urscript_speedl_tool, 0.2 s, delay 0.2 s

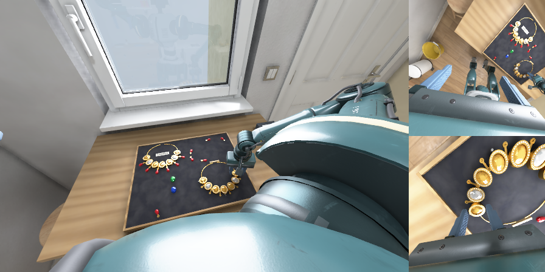R 149 560 340, 0 100 1, -100 0 9, 42. L -344 127 100, 0 100 0, 77 0 64, 110. Base. Head -39 44. Camera 1404, 0 69 72, 100 0 0

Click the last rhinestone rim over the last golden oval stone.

speedl(in_tool([0.000, 0.000, 0.000, 0.00, 0.00, 0.00]), a=5) # right
rq_move(159) # right
speedl(in_tool([0.000, 0.000, 0.000, 0.00, 0.00, 0.00]), a=5) # left
rq_move(0) # left
set_base([0.000, 0.000, 0.00])
set_head([0.00, 0.00])
